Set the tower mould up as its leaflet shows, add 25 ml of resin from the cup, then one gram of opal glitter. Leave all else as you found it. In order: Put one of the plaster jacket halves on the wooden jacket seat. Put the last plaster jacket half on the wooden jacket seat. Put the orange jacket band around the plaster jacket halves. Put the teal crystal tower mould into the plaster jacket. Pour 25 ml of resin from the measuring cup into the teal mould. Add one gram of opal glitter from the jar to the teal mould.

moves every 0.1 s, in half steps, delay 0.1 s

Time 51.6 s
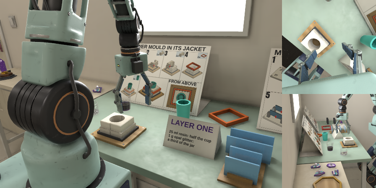C521 R490579435500600501590500545107e474453369

R609496491499564498500
R609496494499562498500
R611494493499562498500
R609494491499562498500
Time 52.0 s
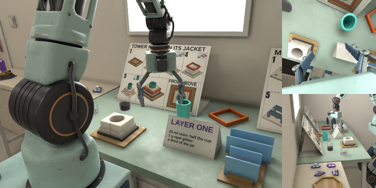C521 R514578434499600501600501498121e481455371

R609496491499564498500
R611496493502564499500
R611494493502562499500
R608494492499562498500
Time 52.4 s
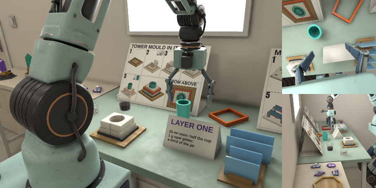C521 R538577432499600500587501451121e490460376

R609496494499568498500
R609500497502574499500
R598516512500560497500
R578540538499530498500
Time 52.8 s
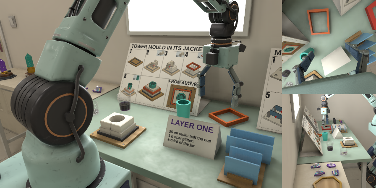C521 R562576431499600500552501414121e500468381

R556562563
R539572573
R527568570
R517554558
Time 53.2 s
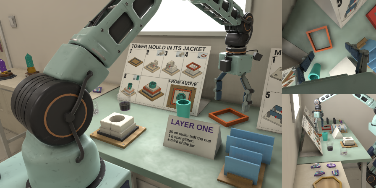C521 R576587442499600499539500408121e512486392

R511534537
R503514518503498498500
hold
R498498501
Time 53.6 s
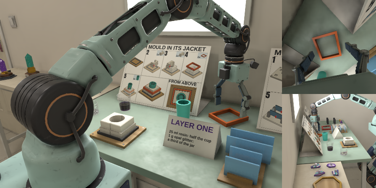C521 R579595450499600500539500408121e515496397

hold
R500508503
R499522506
R501534507
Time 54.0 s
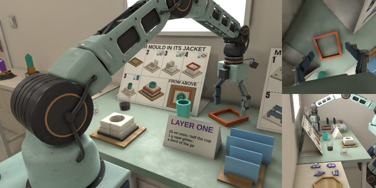C521 R579596450500600500540500408121e515496397

R500538503
R500528500
R500512500
hold
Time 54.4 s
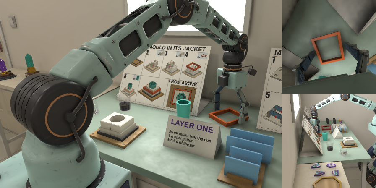C521 R579603451500600500540500408121e516500398

hold
R500500500500500500467
hold
hold
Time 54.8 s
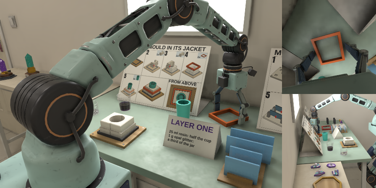C521 R579603451500600500540500408115e516500399

hold
hold
hold
hold
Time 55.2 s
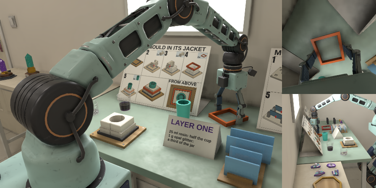C521 R579603451500600500540500408097e516500399

hold
R500488500
R500464500
R500434500
R500408500
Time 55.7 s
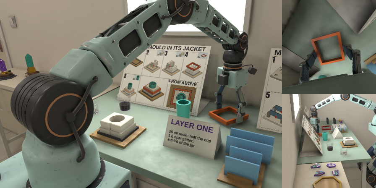C521 R579600451500600500540500408097e516498398

R489398499
R472400496
R447420490500510500500
R418450485498524501500
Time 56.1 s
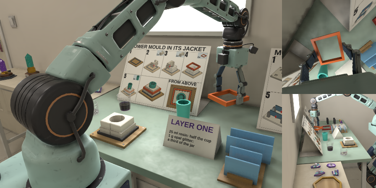C521 R576579451500600501540501408097e511488395

R399478484498532501500
R394494484498532501500
R394502484500530503500
R392502485500528503500
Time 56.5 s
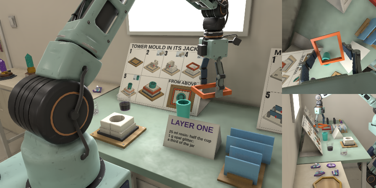C521 R556572447501600501520501402097e496472390

R394502484498528501500
R391502483498528501500
R391502483500528500500
R394502484501528502500
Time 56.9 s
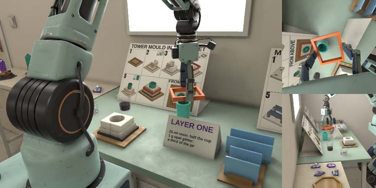C521 R532573444500600501498501400097e482462385

R391504483500528503500
R392504482500528503500
R392502482498528501500
R391502483498528501500
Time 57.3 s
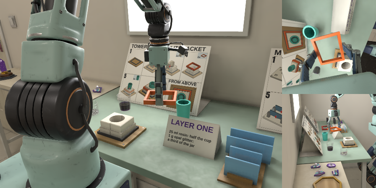C521 R509574440500600501477501403097e470455377

R391502483498528501500
R391504483500528503500
R398510486500526503500
R405524485500526503500
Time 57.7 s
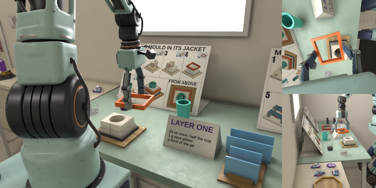C521 R485575436501600501457501410097e461451370

R431540490500518503500
R466550496500508500500
R494542499
R502520499
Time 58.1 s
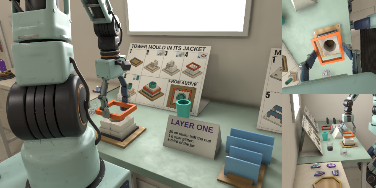C521 R471582434500600500445501416097e458452371

R502502499501500502500
R500498500
hold
R499504498
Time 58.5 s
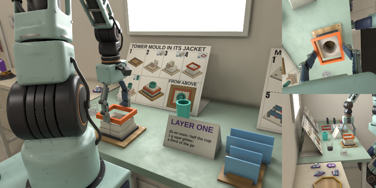C521 R471585434500600501445500416097e458452373

R501512494
R501520494498500501500
R500524497
R499524498
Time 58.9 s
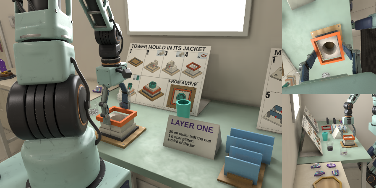C521 R471587433499600500445500416097e458453375

R500524500
R500520500
R500518500
R500512500
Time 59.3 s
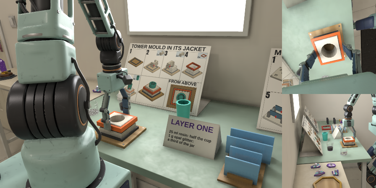C521 R471593433499600500445499416097e458455379

hold
hold
hold
R500502500501500502519
hold
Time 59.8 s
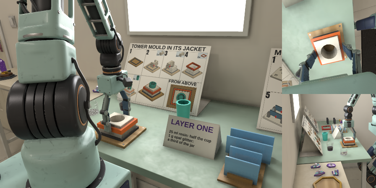C521 R471594433500600500445500416097e458455380

hold
hold
hold
hold
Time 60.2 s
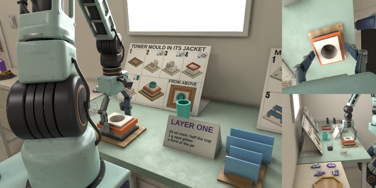C521 R471594433499600500445500416117e458455380

R500488500
R500466500
R507440502
R518420507
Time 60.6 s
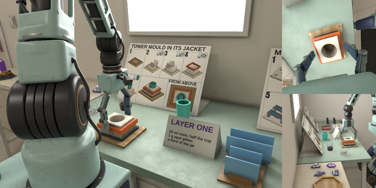C521 R471591433499600500445500416117e458454377

R544428514
R576460522
R596488529497500500465
R602500530
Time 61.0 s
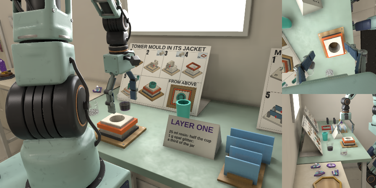C521 R480577436499600501445500416117e460452370

R605502530
R602504530
R605504530502500499500
R602502530
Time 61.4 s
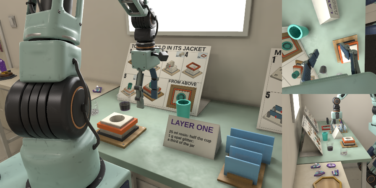C521 R502577443499600500445499416081e468456381

R602502530
R600502531
R589504527
R570502522
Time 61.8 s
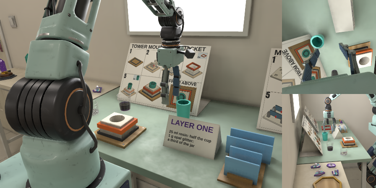C521 R524578449498600500446499416082e478464390

R545500513
R519500505
hold
hold
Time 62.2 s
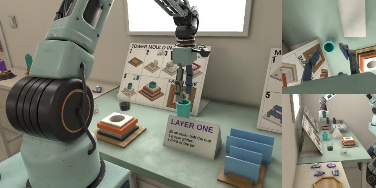C521 R535578452498600500445499416082e484469394

hold
R498518501
R497536502500498497500
R497544502
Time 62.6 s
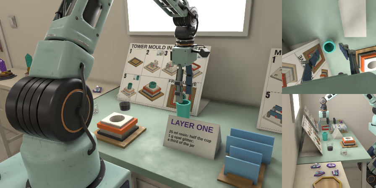C521 R535579452499600501445500416082e484469394

R498538501
R500524500
hold
hold
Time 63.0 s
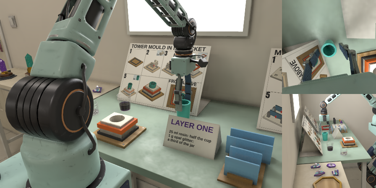C521 R534587453500600500446500416082e484471397

R500500500500500500464
hold
hold
hold
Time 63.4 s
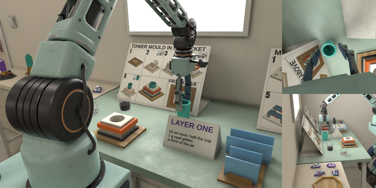C521 R534587453500600500446500416070e484471397

hold
hold
R500496500
R500476500
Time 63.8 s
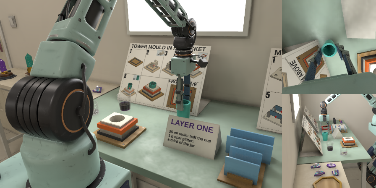C521 R534587453500600500446500416055e484471397

R496454498
R475438491
R449436484
R422450477
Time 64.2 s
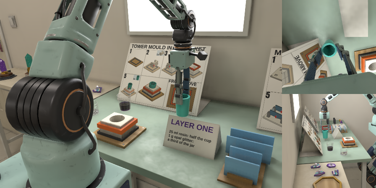C521 R532579452500600501446501416055e482467393

R405472472
R398484470
R397484468
R397482468
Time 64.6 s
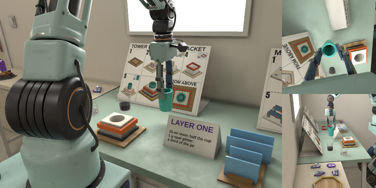C521 R513571446501600501446501416055e471458382

R398484470
R398484470
R398484470500500503500
R400484469
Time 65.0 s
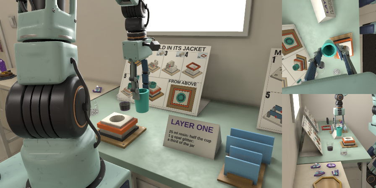C521 R491568440501600501446501416055e462451370

R407488471
R432506482
R464524490
R488522497
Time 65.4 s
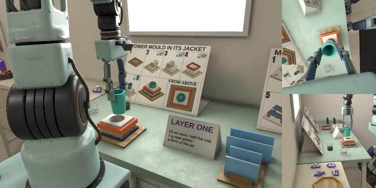C521 R472566434501600501446501416055e458449360

hold
hold
hold
hold
R502514499499500498500
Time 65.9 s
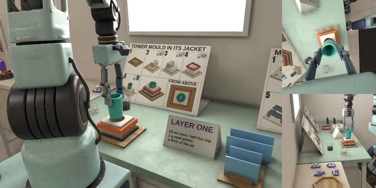C521 R470569433500600501446501416055e458449362

R502530499
R502542499
R502542499
R500544500
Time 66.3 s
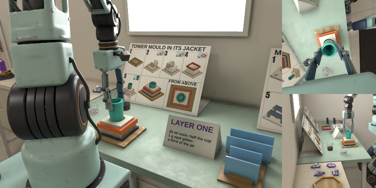C521 R471575433501600500446500416055e458450365

R500542500
R500534500
R500522500
R500510500
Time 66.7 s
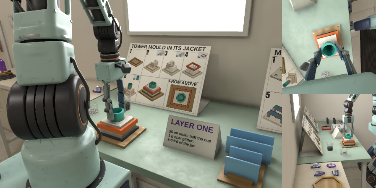C521 R471584433500600500446500416055e458452372

hold
hold
R500504500500500500519
hold
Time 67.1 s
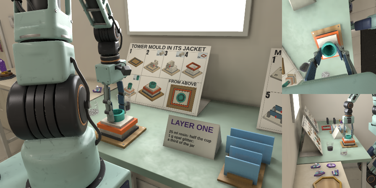C521 R471585433500600500446500416055e458452372

hold
hold
hold
hold
R500488500
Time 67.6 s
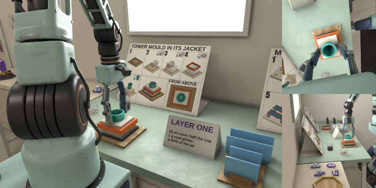C521 R471585433500600500446500416074e458452373

R500468500
R501450512502500503500
R505442536505496509500
R509456564508490517500
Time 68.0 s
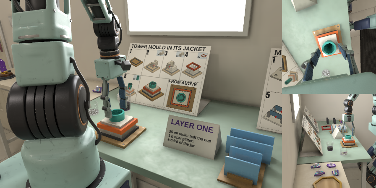C521 R471579434500600501446501416074e458451369

R512484587513486523500
R513502599515486529512
R514508603516486531500
R514508603516486531500
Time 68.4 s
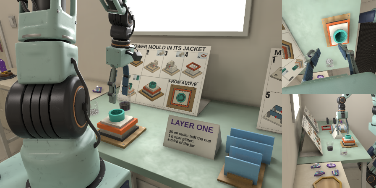C521 R473573451483598508454500411074e463454377

R513508601515486529500
R513506601515486529500
R513508599513486530500
R509516577511488524500
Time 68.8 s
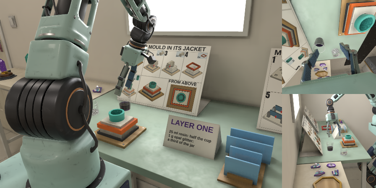C521 R476575473461591515464499407086e475465393

R504530545507494515500
R501530517
hold
R501504502
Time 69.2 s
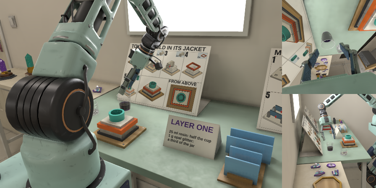C521 R477579484449585515470499405086e484477403

hold
hold
R494520502
R490540503503500500500
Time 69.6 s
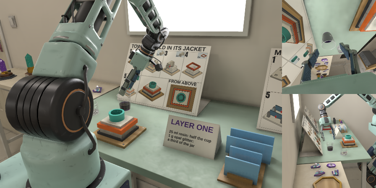C521 R477580485450585517469500405086e484477403

R487552503
R490550503
R490548503
R492542503500500500468
